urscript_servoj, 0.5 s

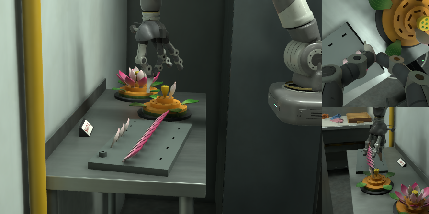R joints -17 21 -31 100 -12 75 98, 568 -89 187, -3 -3 -100, -72 -69 5, 0, tips 0 -13 176, 30 111 168, 0 10 179, -30 108 169. Torso joints 728. Base. Camera 497 1747 527, 2 -97 -25, -100 -3 2
servoj([-0.2909, 0.3647, -0.5451, 1.7519, -0.2024, 1.3034, 1.7075])
rq_move(255)
set_thumb([0.000, -0.013, 0.176])
set_index([0.030, 0.111, 0.168])
set_middle([0.000, 0.010, 0.179])
set_ring([-0.030, 0.108, 0.169])
set_torso([0.728])
set_base([0.000, 0.000, 0.0000])

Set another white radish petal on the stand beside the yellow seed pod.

servoj([-0.0023, 0.3201, -0.4882, 1.7732, -0.2420, 1.2591, 0.8394])
set_thumb([0.000, -0.009, 0.175])
set_index([0.030, 0.115, 0.165])
set_middle([0.000, 0.004, 0.176])
set_base([0.000, 0.000, -0.0006])
